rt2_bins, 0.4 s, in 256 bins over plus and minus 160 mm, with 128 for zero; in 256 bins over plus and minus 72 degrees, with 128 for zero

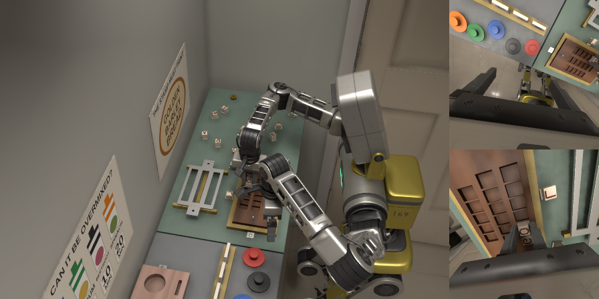R 401 -77 42, 0 0 -100, 99 -11 0, 26. L 325 229 243, 0 0 -100, 7 -100 0, 110. Base. Camera 345 1084 1382, 8 -70 -71, -99 -10 -2

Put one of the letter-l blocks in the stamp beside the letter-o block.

0 159 150 139 128 128 132 188 128 128 128 128 128 128 0 128 128 128
